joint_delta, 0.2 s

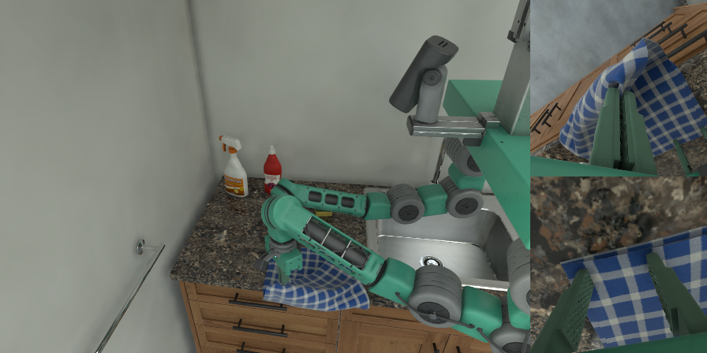R joints -8 -1 69 36 134 129 -128, 530 -156 9, 0 1 -100, -100 0 0, 58. L joints -15 -1 88 27 117 152 -8, 501 100 135, 0 0 -100, 64 -77 0, 2. Torso joints 319. Base. Camera 390 763 912, 18 -82 -54, -98 -19 -5

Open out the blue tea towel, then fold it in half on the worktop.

R497493503504494498503496 L500499501500500500499498 B500500500
